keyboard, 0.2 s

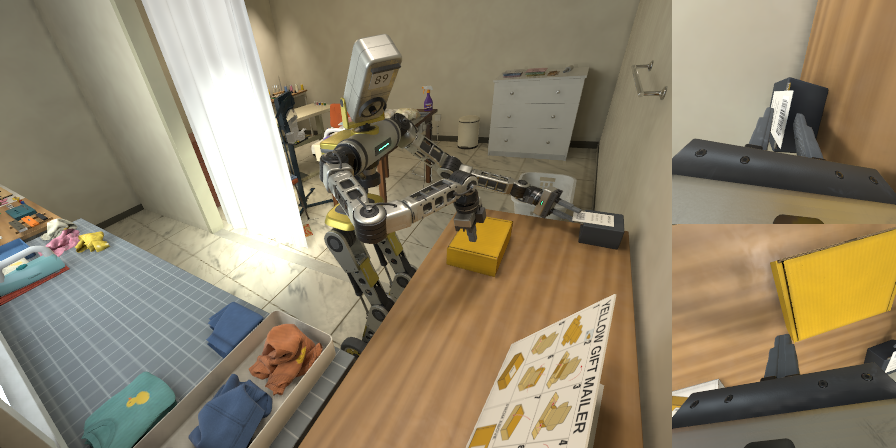R 339 611 823, 23 97 9, 56 -21 80, 0. L 768 696 999, 55 20 -81, -17 98 12, 29. Base. Camera 773, -8 52 85, 99 15 0

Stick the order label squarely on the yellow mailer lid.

L> x25
